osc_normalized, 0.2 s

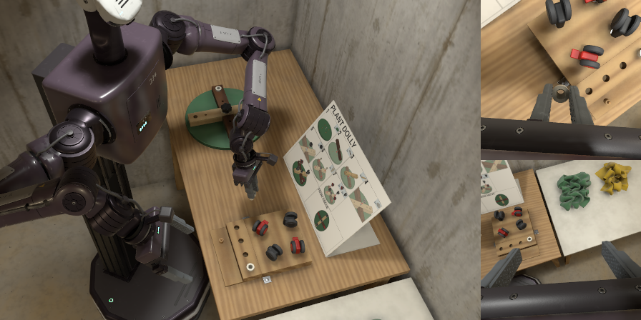R 391 -313 445, 60 24 -76, 41 -91 3, 110. L 407 95 142, 27 -10 -96, -5 -99 9, 22. Base. Camera 650 -731 1393, -21 58 -79, 93 37 3

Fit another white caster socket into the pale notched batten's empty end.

[0.000, 0.000, 0.000, 0.000, 0.000, 0.000, -1.00, -0.150, 0.324, -0.022, -0.051, 0.011, 0.352, 1.00, 0.000, 0.000, 0.000]
